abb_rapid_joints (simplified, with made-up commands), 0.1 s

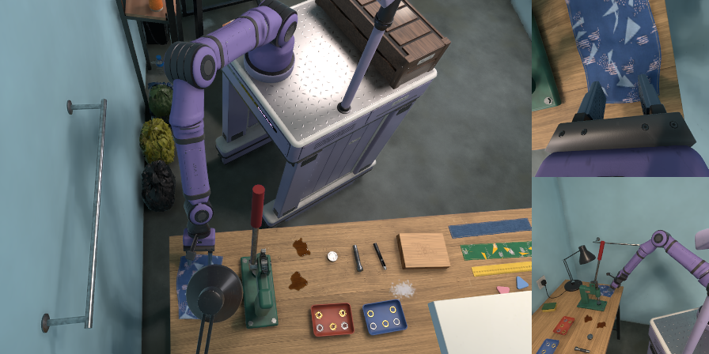R joints -22 63 24 92 -139 5 -73, 801 431 848, 29 49 -82, 86 -51 0, 52. Camera 914 768 2144, -31 -33 -89, -84 53 10
MoveAbsJ [-22.1,62.9,23.7,91.9,-139.2,5.2,-73.5], v10, fine, tool0;
g_MoveTo 52.0;

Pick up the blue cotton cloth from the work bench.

MoveAbsJ [-21.9,65.6,24.8,90.0,-136.9,6.3,-77.1], v200, fine, tool0;
